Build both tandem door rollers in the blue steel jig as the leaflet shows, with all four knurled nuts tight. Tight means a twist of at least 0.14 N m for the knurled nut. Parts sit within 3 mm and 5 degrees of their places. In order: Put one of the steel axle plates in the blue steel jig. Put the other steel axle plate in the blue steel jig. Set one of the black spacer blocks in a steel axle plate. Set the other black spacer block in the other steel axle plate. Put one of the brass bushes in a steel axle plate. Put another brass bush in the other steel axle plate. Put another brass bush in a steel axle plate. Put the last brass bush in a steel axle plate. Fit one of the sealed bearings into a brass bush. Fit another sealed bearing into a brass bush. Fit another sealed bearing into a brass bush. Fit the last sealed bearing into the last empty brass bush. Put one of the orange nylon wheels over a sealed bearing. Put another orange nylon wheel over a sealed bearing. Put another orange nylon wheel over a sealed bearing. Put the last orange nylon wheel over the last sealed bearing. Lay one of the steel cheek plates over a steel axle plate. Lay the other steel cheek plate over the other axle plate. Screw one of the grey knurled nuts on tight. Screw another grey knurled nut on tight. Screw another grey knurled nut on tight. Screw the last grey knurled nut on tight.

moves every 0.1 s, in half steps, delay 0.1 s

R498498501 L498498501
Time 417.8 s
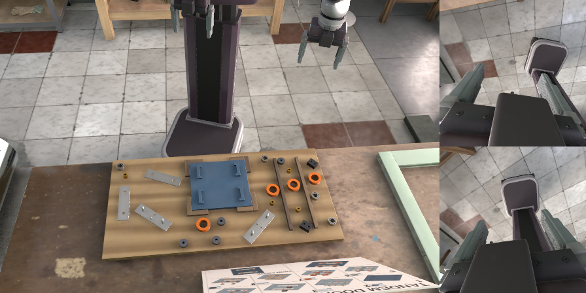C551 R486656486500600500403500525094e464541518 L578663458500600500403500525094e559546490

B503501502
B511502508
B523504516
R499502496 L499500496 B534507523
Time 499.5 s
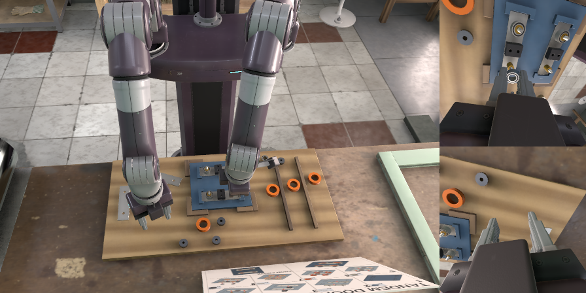C551 R466704351500600500412500453052e460595398 L516707377498597524492476597021e529598406

L500500502502500500500
hold
L501498502500500500500
hold
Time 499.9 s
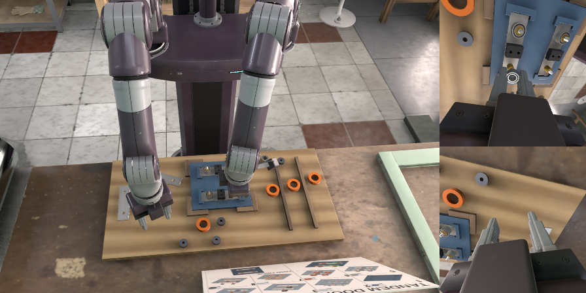C551 R466704351500600500412500453052e460595398 L515708377498597525492475597020e528599406

hold
hold
hold
L500502502
L500506502
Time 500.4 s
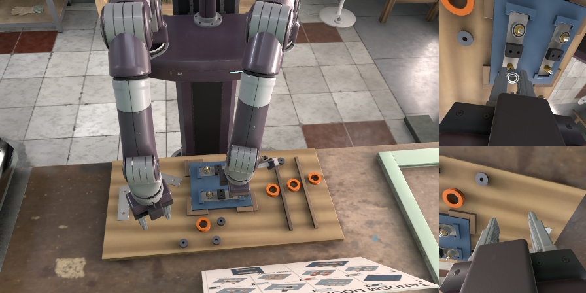C551 R466704351500600500412500453052e460595398 L516707377498597524492476597020e529598406

L500508502
L499510504
L501510504
L501508502
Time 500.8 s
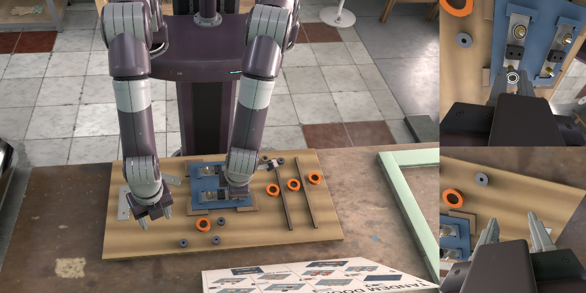C551 R466704351500600500412500453052e460595398 L515710377498597524492476597020e528600405

L500506502
L500504502
L501502504
L501502504498500500500
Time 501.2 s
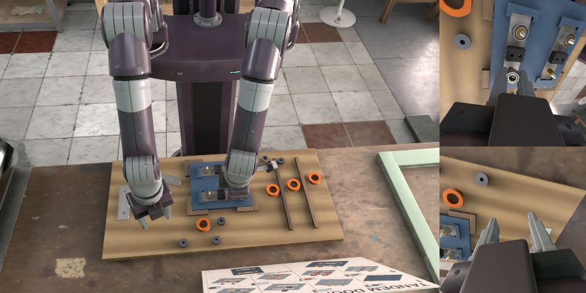C551 R466704351500600500412500453052e460595398 L515711377498597524492476597020e528601405

L499500504496500499500
L499498506488500499500
L501498506480500499500
L501498504474500498500
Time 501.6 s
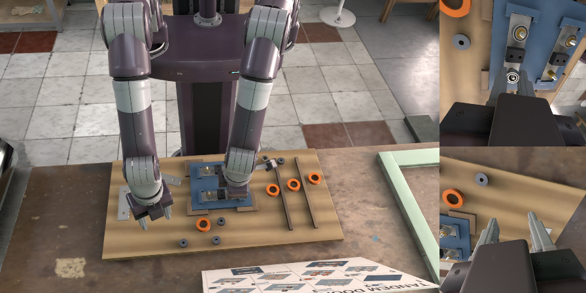C551 R466704351500600500412500453052e460595398 L515712377499598520492480598020e528600406

L501498504472500498500
L499500504480500497500
L500504502492500498500
L500508502498500500500
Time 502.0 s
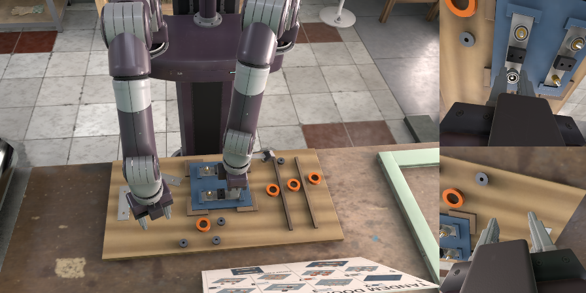C551 R466704351500600500412500453052e460595398 L515712378500600501492499600020e526594411

L501510502
L501510502
L501506502
L500502502
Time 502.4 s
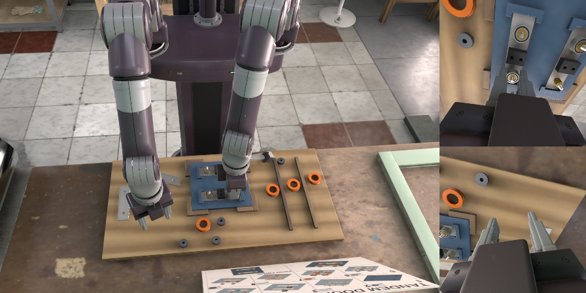C551 R466704351500600500412500453052e460595398 L515714378500600500492500600020e526596410

hold
hold
L501498502500500500510
hold
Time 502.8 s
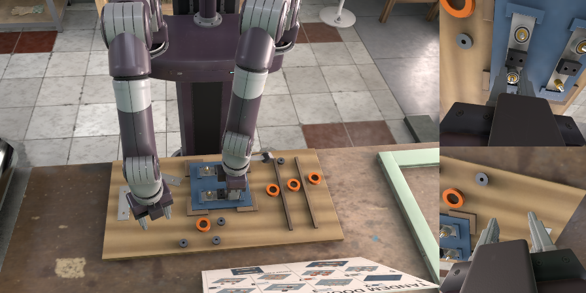C551 R466704351500600500412500453052e460595398 L515715378500600500492500600023e526596410

hold
hold
L500494502
L500478502
L503460505
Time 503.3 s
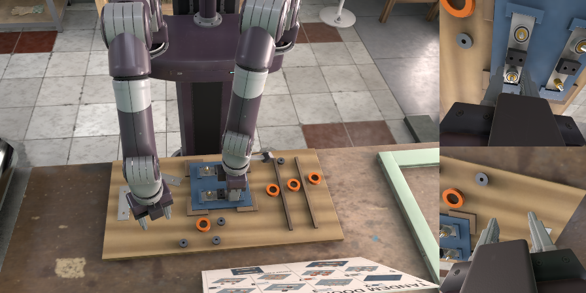C551 R466704351500600500412500453052e460595398 L515714378500600500492500600030e526596410

L519454525
L538458548500500500505
L552474568
L558490577
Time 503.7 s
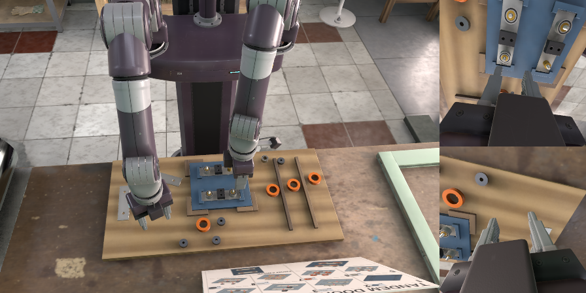C551 R466704351501600500412500453052e460595398 L521705384500600499492501600035e529587415

L560504578502500500500
L560512578
L557526575
L552538569
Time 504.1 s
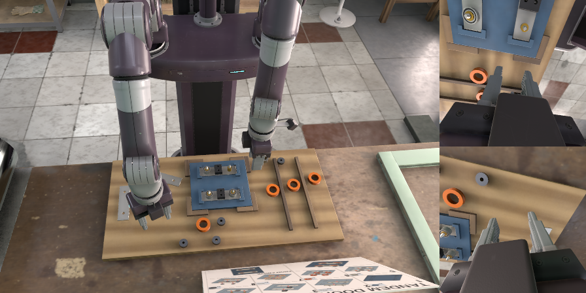C551 R466704351500600500412500453052e460595398 L534707400500600500492500600035e536582419

L539538552
L525530535
L510516517
Re501502496 L503502507e502506517
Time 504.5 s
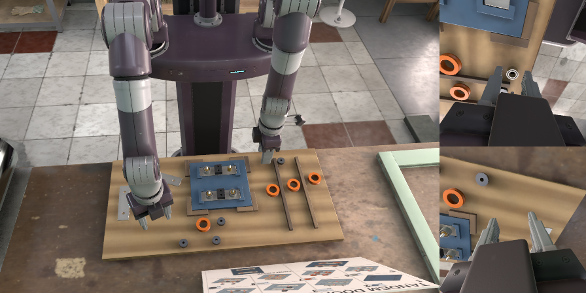C551 R466704351500600500412500453052e460595398 L541714410500600500492500600035e542587417

hold
hold
Re500502500 L500512498e500512475
Re500502502 L502524499e500522463
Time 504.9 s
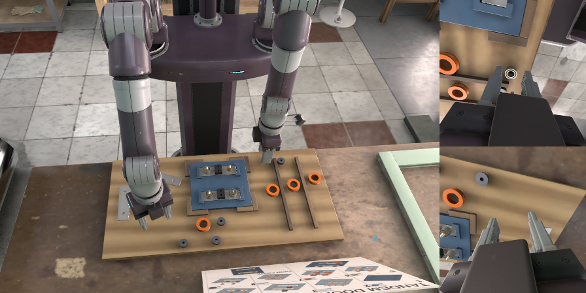C551 R466704352500600500412500453052e460595398 L541715410500600500492500600035e542588419

L502518499
L500506500
hold
hold
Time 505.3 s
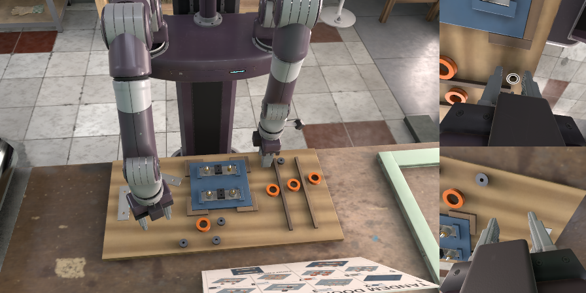C551 R466704351500600500412500453052e460595398 L541718410500600500492500600035e542591414

hold
L500500502500500500464
hold
hold
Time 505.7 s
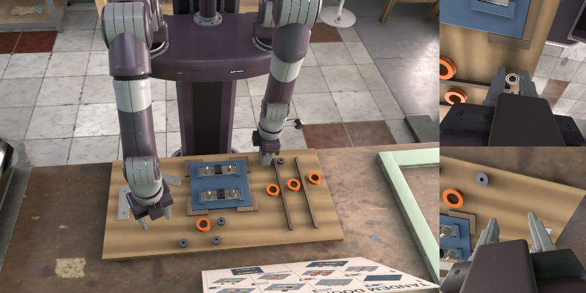C551 R466704351500600500412500453052e460595398 L541718410500600500492500600021e542591414

hold
L501498502
hold
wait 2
L500472502
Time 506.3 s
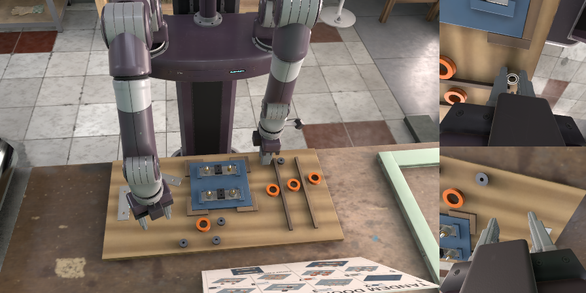C551 R466704351500600500412500453052e460595398 L542718410500600500492500600020e542591414

L496446499
L474434490506500501500
L447436480514500501500
L423458468522502501500
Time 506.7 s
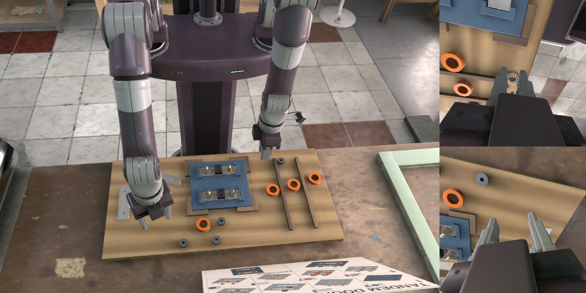C551 R466704351500600500412500453052e460595398 L539709409500600501492499600020e541583419

L409484460526502502500
L407498460524500503500
L417502466520500503500
L445514479512500503500
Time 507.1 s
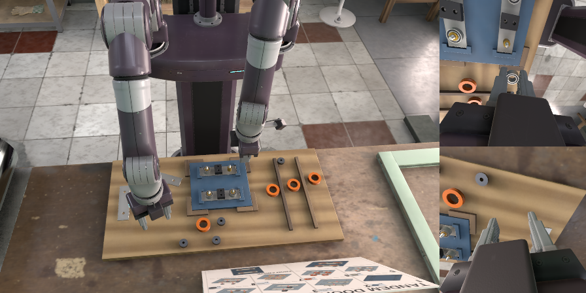C551 R466704351500600500412500453052e460595398 L521704401500598518492482598020e530583417

L472524489
L488518497501500502500
L496508499
hold
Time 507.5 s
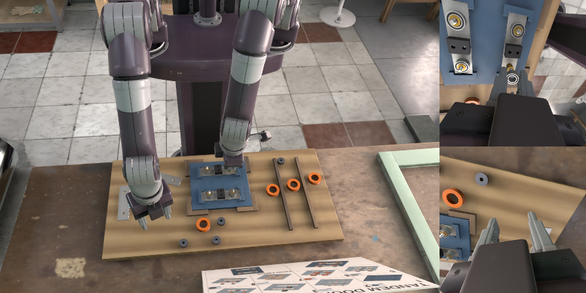C551 R466704351500600500412500453052e460595398 L513707398499597524493476597020e525589414

hold
L501498502
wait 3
L501498502
hold
hold
L501500502
L501504502
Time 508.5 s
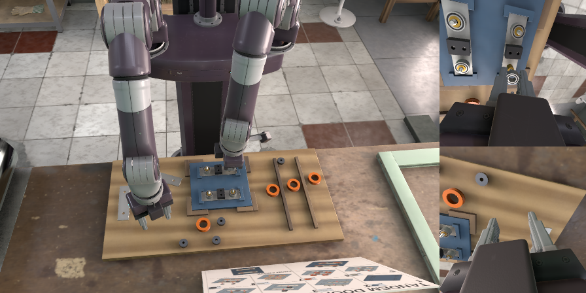C551 R466704351500600500412500453052e460595398 L513708398499597524493476597020e525590413

L501508502
L500510502
L500510502
L500508502
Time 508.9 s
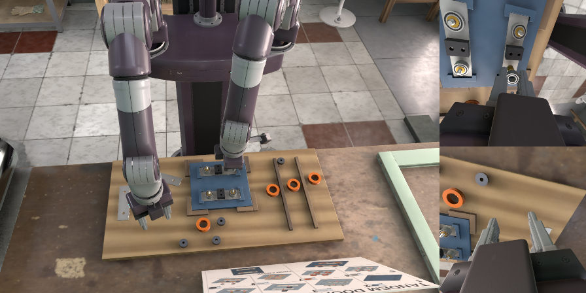C551 R466704351500600500412500453052e460595398 L513709398499597525493475597020e525591413

L500508502
L500506502
L501502502
L503500505
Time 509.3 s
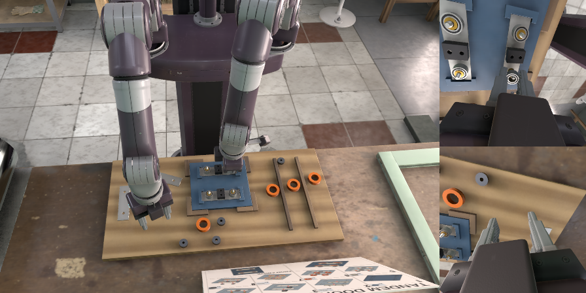C551 R466704351500600500412500453052e460595398 L513711398499597525493475597020e524593412

L501500506498500501500
L499500506494500501500
L499500506486500499500
L501498506478500497500
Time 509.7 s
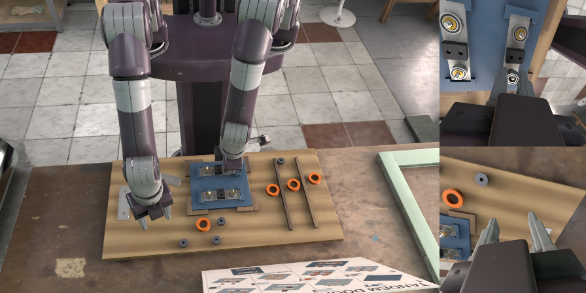C551 R466704351500600500412500453052e460595398 L513712398498598522493478597020e524592413

L503498507474500498500
L501500504474500498500
L499504504484500498500
L499506504494500499500
